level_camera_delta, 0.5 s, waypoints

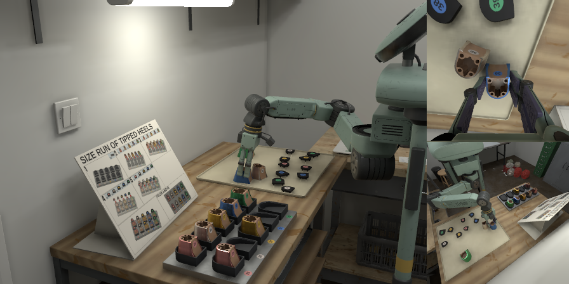R 108 551 1488, -16 99 5, -32 0 -95, 45. Base. Camera 1451, -1 29 96, 100 2 0

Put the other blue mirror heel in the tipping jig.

R502417469499502498489
